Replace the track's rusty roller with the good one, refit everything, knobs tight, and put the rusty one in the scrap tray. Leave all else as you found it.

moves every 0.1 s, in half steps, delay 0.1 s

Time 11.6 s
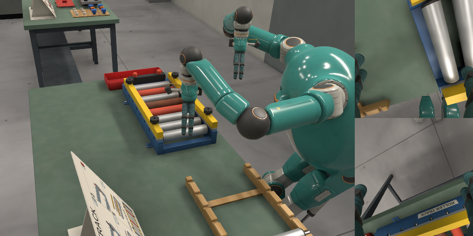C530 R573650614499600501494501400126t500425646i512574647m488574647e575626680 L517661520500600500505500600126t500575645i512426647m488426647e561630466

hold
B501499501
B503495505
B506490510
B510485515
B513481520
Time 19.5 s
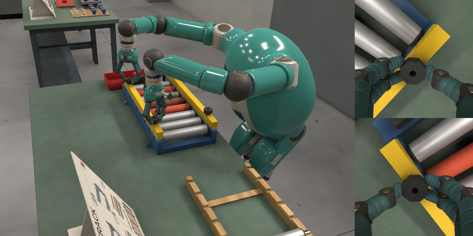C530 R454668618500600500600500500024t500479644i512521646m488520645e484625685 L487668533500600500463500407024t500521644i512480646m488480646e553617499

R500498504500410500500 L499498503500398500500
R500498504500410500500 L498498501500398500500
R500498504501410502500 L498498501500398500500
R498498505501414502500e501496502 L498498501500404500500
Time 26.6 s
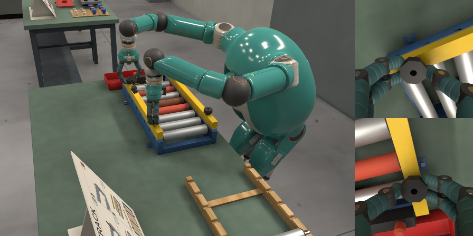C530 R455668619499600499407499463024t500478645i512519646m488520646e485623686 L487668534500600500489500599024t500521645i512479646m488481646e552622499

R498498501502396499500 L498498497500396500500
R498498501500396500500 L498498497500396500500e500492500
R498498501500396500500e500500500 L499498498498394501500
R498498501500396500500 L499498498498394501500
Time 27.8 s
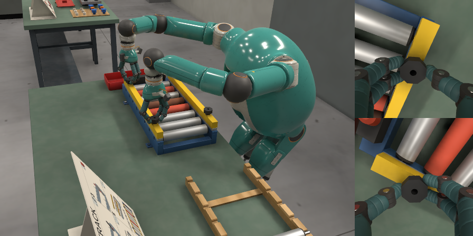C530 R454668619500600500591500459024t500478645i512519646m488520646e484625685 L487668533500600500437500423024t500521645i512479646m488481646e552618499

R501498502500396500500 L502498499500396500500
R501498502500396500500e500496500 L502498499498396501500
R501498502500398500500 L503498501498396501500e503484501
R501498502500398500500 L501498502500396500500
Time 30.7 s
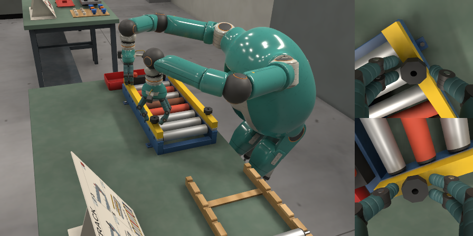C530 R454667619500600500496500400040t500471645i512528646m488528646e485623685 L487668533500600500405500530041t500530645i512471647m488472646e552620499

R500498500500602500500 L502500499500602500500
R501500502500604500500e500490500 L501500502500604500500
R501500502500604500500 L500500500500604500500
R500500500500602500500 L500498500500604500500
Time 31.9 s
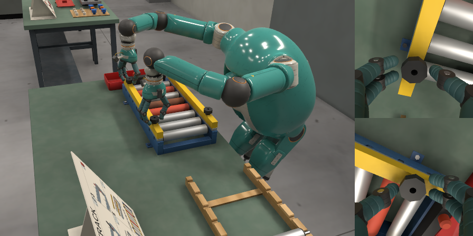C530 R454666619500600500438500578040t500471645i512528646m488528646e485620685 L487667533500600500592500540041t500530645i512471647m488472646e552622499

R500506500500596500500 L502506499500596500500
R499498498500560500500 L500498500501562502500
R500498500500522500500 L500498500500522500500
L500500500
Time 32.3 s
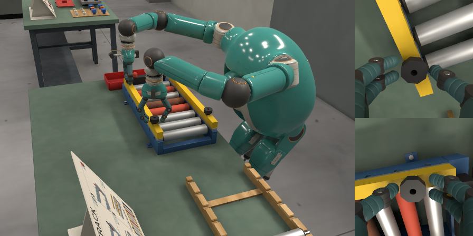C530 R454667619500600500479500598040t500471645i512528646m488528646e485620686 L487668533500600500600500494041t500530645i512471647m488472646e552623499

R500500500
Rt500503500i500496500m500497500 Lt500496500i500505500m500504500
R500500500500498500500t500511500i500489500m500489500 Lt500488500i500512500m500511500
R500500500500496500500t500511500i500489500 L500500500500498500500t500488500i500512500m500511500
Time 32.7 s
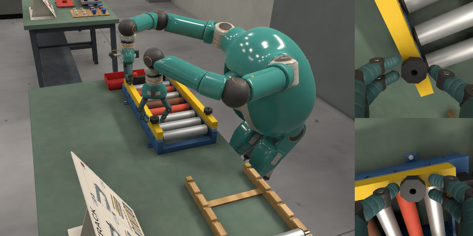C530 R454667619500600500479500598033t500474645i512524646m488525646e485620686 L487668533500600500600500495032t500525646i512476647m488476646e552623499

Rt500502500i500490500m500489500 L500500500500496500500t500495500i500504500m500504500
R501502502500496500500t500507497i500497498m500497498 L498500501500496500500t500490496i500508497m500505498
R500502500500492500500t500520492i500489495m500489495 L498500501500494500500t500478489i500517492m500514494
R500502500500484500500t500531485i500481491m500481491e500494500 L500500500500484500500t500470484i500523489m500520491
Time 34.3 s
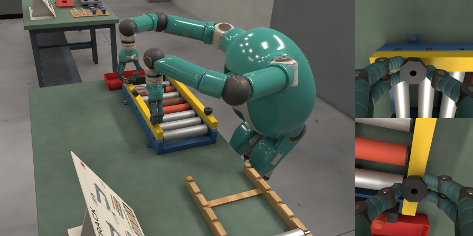C530 R455667619500600500429500430024t500478645i512519646m488520645e485623686 L487668534500600500451500587024t500521645i512479646m488481646e552621499

R498498501500396500500e500498500 L499498498500396500500
R498498501500398500500 L501498497500396500500
R498498501500398500500 L501498497500396500500
R498498501500396500500 L501498497499396498500e503484501
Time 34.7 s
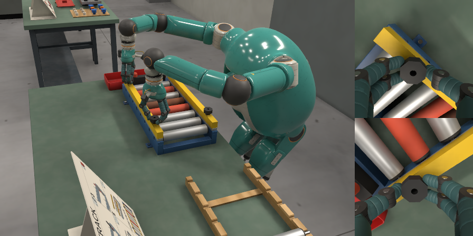C530 R455667619500600499498499400024t500479645i512520646m488520645e485623686 L487668534500600501404500527024t500521645i512479646m488480646e552621499

R500498500500396500500 L501498497499398498500
R500498500501396502500e500502500 L502498499498396501500
R500498500501398502500 L502498499498396501500
R500498500500398500500 L502498499500396500500
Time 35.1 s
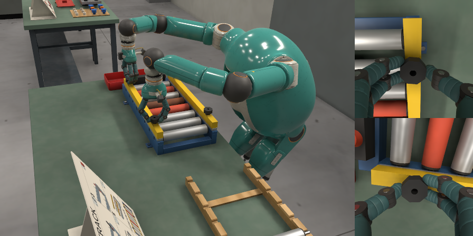C530 R454667619500600500569500428024t500479645i512519646m488520646e485624685 L487668533499600500413500452024t500521645i512479646m488480646e553618499

R500498500500398500500e500500500 L502498499500398500500
R500498500500396500500 L502498499499396498500
R500498500500398500500 L502498499499398498500
R501498502500396500500 L501498502500396500500
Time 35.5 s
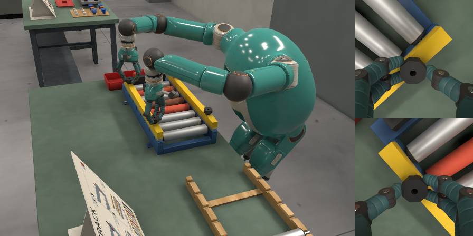C530 R454667619501600500599499487024t500479645i512519646m488520646e484625685 L487668533500600500463500407024t500521645i512479646m488480646e553617499

R501498502501396502500e501498502 L501498502498396501500
R501498502501396502500 L501498502498396501500
R501498502500398500500 L500498500500398500500
R501498502500406500500 L500498500500404500500
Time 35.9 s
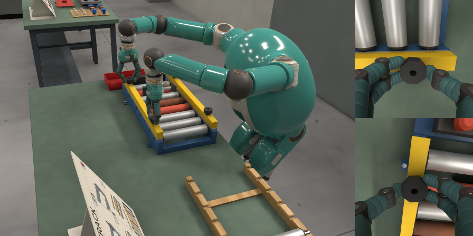C530 R454667618500600500580500560024t500478645i512519646m488520646e484625685 L487668533500600500538500408024t500521645i512479646m488480646e553616499

R501498502500440500500 L500498500500440500500
R501498502500478500500 L500498500500478500500
hold
hold
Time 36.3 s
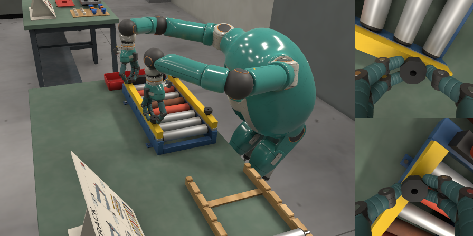C530 R454667618500600500552500585024t500478645i512519646m488520646e484626685 L487668533500600500569500428024t500521645i512479646m488480646e553616499

R499498503500502500500t500523491i500483494m500483494 L498498501500502500500t500477490i500519493m500517494
R499498503500504500500t500508497i500494498m500494498 L498498501500504500500t500492497i500507498m500506498
R499498503500510500500t500499500i500501500m500501500 L498498501500510500500t500501500i500499500m500499500
R499500503500520500500t500498500i500502500m500502500 L500498500500520500500t500502500i500498500m500498500
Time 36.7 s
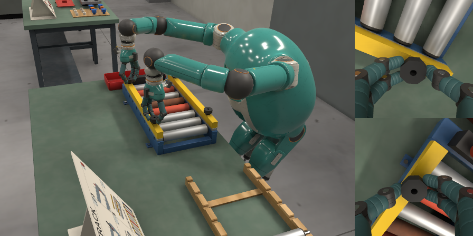C530 R454667619500600500555500583027t500477645i512520646m488521646e484626685 L487668533500600500567500425027t500523645i512478646m488480646e553616499

R501500502500552500500t500498500i500503500m500503500e501490502 L500498500500552500500t500502500i500497500m500497500
R501500502500586500500t500497500i500504500m500504500 L501500502500586500500t500503500i500496500m500496500
R500500500500600500500t500496500i500507500m500505500 L501502502500600500500t500505500i500495500m500494500
R500500500500604500500t500496500 L500502500500604500500t500505500
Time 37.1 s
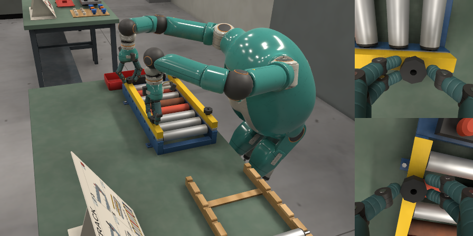C530 R454667619500600500586500551034t500473645i512524646m488525646e484625685 L487667533500600500527500404034t500526645i512475647m488476646e553616499

R500500500500604500500t500498500 L500500500500604500500t500503500i500498500e498500501
R500500500500604500500 L500500500500604500500t500501500
R500500500500604500500e501492502 L500498500500604500500
R500500500500602500500 L500500500500602500500
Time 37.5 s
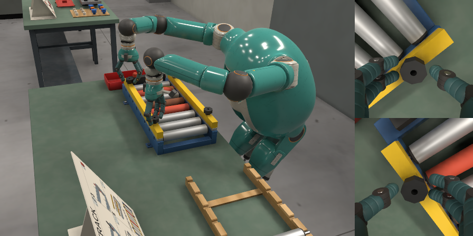C530 R454667619500600500594500466041t500470645i512529646m488528646e484625685 L487667533500600500443500418041t500530645i512472647m488472646e553618499

R500500500500602500500 L500500500500602500500
R500500500500604500500 L500500500500604500500
R500500500500604500500e501492502 L500500500500604500500
R502500499500602500500 L500500500502602499500
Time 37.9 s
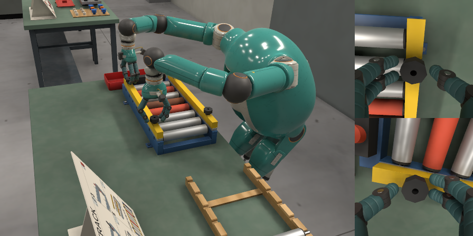C530 R454667619500600500552500414041t500470645i512529646m488528646e484624685 L487667533500600500404500472041t500530645i512472647m488472646e552619499

R502498499500604500500 L500500500502604499500
R500500500500602500500 L500500500500604500500
R498500501500604500500 L500500500501604502500e502498499
R500500500500602500500 L500500500501602502500
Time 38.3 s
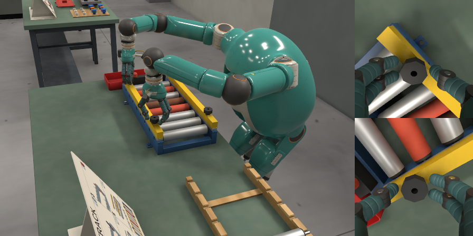C530 R455667619500600500477500403041t500470645i512529646m488528646e485623686 L487668533500600500412500548041t500530645i512472647m488472646e552621499

R500500500500604500500 L500500500500604500500
R500502500500602500500e501494502 L500502500500604500500
R500500500500604500500 L500500500500604500500
R500498500500604500500 L500500500500602500500
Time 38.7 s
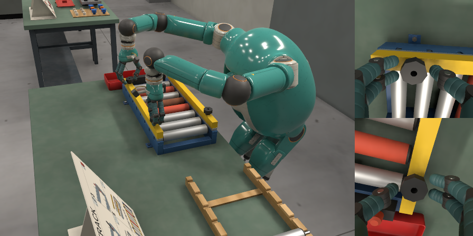C530 R454667619500600500410500456041t500470645i512529646m488528646e485622686 L487668533500600500481500598041t500530645i512472647m488472646e552621499

R500500500500602500500 L500498500502602499500
R500500500500602500500e501494502 L500500500502604499500
R500500500500604500500 L500500500500604500500e500500500
R500498500500604500500 L500500500500604500500
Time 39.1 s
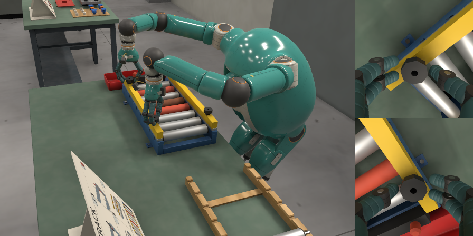C530 R454667619500600500402500522041t500470645i512529646m488528646e485622686 L487668533500600500547500588041t500530645i512472647m488472646e552623499

R500498500501604502500 L500498500500604500500
R500502500500602500500 L500502500500602500500
R500500500500602500500e501494502 L498498501502602499500
R500500500500596500500 L500500500502596499500e500500500
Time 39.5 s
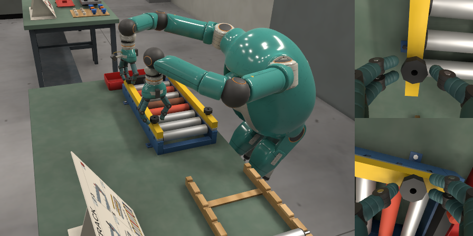C530 R455667619500600500455500589041t500470645i512529646m488528646e485620686 L487667533500600500598500521041t500530645i512472647m488472646e551623499

R500500500500560500500 L502500499500560500500
R500498500500522500500 L500498500501522502500
L500504500500504500500
L500500500
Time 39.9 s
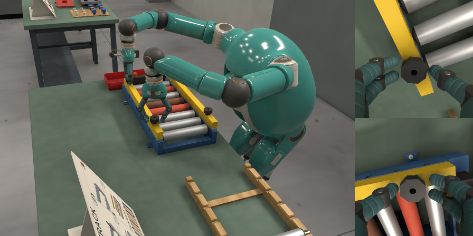C530 R455667619500600500480500598041t500470645i512529646m488528646e485619686 L487668533500600500600500493041t500530645i512472647m488472646e552623499

Rt500504500i500497500m500497500 Lt500497500i500504500m500503500
R500498500500498500500t500511500i500489500m500489500 L500500500500498500500t500489500i500512500m500511500
R500498500500496500500t500511500 L500500500500496500500t500489500i500512500
R500500500500496500500t500499500i500489500m500490500 Lt500489500i500507500m500511500
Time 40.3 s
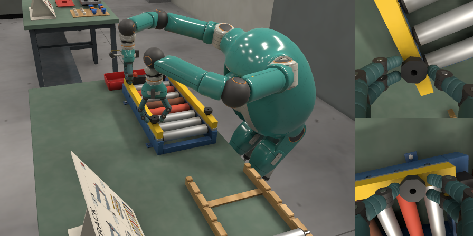C530 R455667619500600500479500598030t500475646i512523646m488522646e485619686 L487668533500600500600500494029t500524645i512478647m488478646e552623499

R498500501500496500500t500508497i500498499m500497499 L500500500500496500500t500491496i500508496m500504498
R500502500500494500500t500521491i500490495m500489495 L498500501500492500500t500479490i500517492m500513494
R500502500500484500500t500532485i500483492m500482492 L498502501500484500500t500475487i500521491m500517492
R500500500500450500500t500531485i500481492m500480491 L500498500500450500500t500480491i500516494m500512495
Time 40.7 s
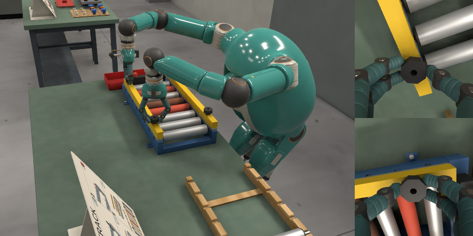C530 R455667619500600500475500597025t500477645i512520646m488520646e485619686 L487668533500600500600500499025t500522645i512479646m488481646e552623499

R499498503500414500500t500531485i500480492m500478491 L500498500500416500500t500478490i500518493m500513495
R499498503500398500500i500479492 L498498501500400500500t500479491
R499498503500396500500 L498498501498396501500t500481492i500516494m500511496
R499498503500398500500e500498500 L498498501498396501500t500478490i500518493m500514495
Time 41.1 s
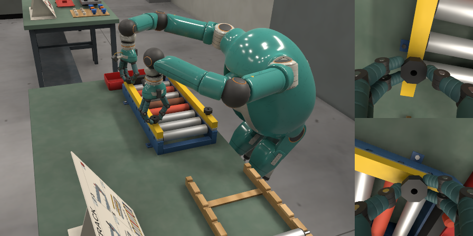C530 R455667618500600500417500556024t500478645i512520645m488520646e485621685 L487668533500600500576500565025t500522645i512479646m488481645e552623499

R499498503500396500500 L497498499500396500500t500475488i500521492m500516494
R499498503500398500500 L497498499500398500500t500472487i500523491m500518493
R498498501499398498500 L497498499498396501500
R498498501499396498500 L499498498498396501500
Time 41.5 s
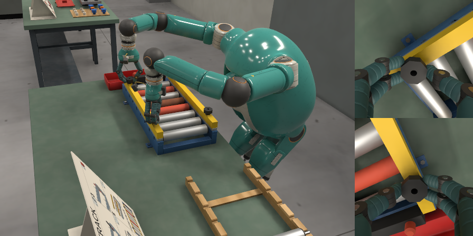C530 R455667619500600500400500491024t500478645i512520646m488520646e485622685 L487668533500600500518500598025t500522645i512479646m488481645e552622499

R498498501500396500500e502502503 L499498498500396500500e502490499
R498498501500396500500 L499498498500396500500
R498498501500396500500 L499498498498396501500
R498498501500398500500 L499498498497396499500
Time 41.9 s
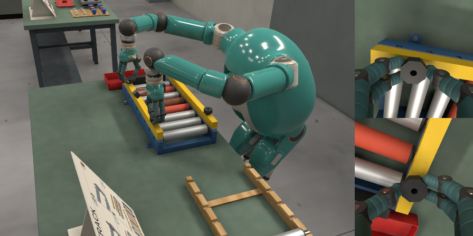C530 R455667619500600500435500424024t500478645i512520646m488520646e485623686 L487668534500600500443500582025t500522645i512479646m488481645e552621499

R498498501500396500500e501498502 L499498498499394498500
R498498501500396500500 L499498498500396500500
R500498500502398499500 L501498497498396501500
R500498500502398499500 L501498497498396501500
